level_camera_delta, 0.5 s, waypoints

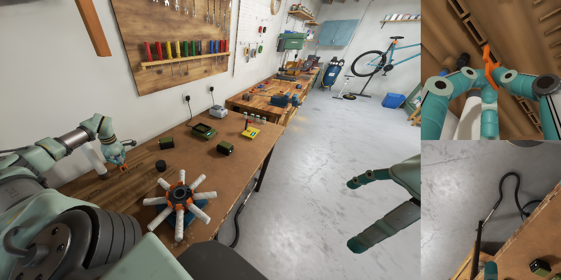R 303 259 109, 0 100 0, -79 0 62, 142, tips 0 -82 147, 71 41 147, -71 41 147. L -460 518 510, -9 99 8, 76 12 -64, 0, tips 0 10 145, 5 -5 144, -5 -5 144. Base. Head 38 36. Camera 633, 0 59 81, 100 0 0

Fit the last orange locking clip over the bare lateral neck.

R501500500 L663465487495573500524t500477486i475516478m525517478 B500500500
